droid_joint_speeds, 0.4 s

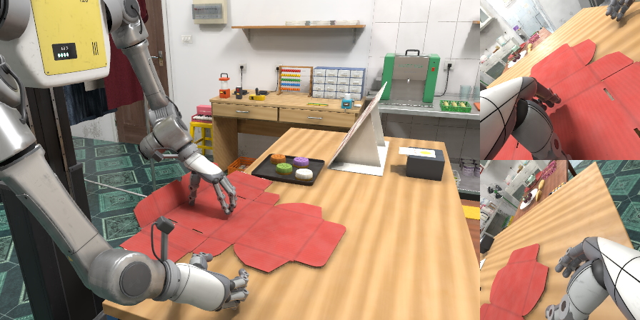R joints 62 46 -125 66 58 39 120, 661 -218 910, -18 92 -34, 91 3 -42, 56, tips 13 15 134, 25 87 135, 6 87 136, -12 88 131. L joints 10 17 -57 107 -18 -79 65, 481 51 879, 3 0 -100, -100 -2 -3, 104, tips 9 10 133, 25 -111 135, 6 -113 135, -11 -113 131. Torso joints 914. Base. Camera 944 -759 1366, -39 85 -35, 91 41 -1

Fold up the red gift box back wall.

[0.00, 0.00, 0.00, 0.01, 0.00, -0.01, -0.01, 0.46, 0.000, 0.000, 0.000, 0.000, 0.000, 0.000, 0.000, 0.000, 0.000, 0.000, 0.000, 0.000, -0.02, 0.00, 0.00, -0.08, -0.02, 0.09, 0.03, 0.00, 0.000, 0.000, 0.000, 0.000, 0.000, 0.000, 0.000, 0.000, 0.000, 0.000, 0.000, 0.000, 0.000, 0.000, 0.000, 0.000]
